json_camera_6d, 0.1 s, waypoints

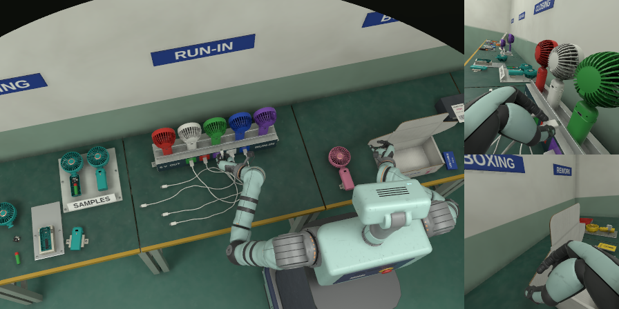R 569 -39 1825, -42 -37 83, 85 -46 23, 14, tips 13 21 105, 13 58 105, 6 37 62. L -38 2 1889, -16 -52 84, 98 -16 9, 1, tips 13 -30 104, 13 -51 105, 5 -38 53. Base. Camera 1894, 2 -41 -91
{"right": {"position": [0.569, -0.039, 1.825], "rotation": [-0.299, -0.807, -0.509, 0.855, -0.464, 0.233], "gripper": 0.014, "thumb": [0.013, 0.021, 0.105], "index": [0.013, 0.058, 0.105], "middle": [0.006, 0.037, 0.062]}, "left": {"position": [-0.038, 0.002, 1.889], "rotation": [-0.087, -0.840, -0.535, 0.984, -0.156, 0.085], "gripper": 0.001, "thumb": [0.013, -0.030, 0.104], "index": [0.013, -0.051, 0.105], "middle": [0.005, -0.038, 0.053]}, "base": [0.000, 0.000, 0.000]}

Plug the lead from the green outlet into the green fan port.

{"right": {"position": [0.569, -0.039, 1.825], "rotation": [-0.301, -0.806, -0.509, 0.855, -0.465, 0.231], "gripper": 0.015, "thumb": [0.013, 0.021, 0.105], "index": [0.013, 0.058, 0.105], "middle": [0.006, 0.037, 0.061]}, "left": {"position": [-0.055, -0.035, 1.903], "rotation": [-0.129, -0.830, -0.542, 0.964, -0.234, 0.128], "gripper": 0.001, "thumb": [0.014, -0.039, 0.101], "index": [0.014, -0.042, 0.102], "middle": [0.005, -0.038, 0.053]}, "base": [0.000, -0.001, 0.000]}
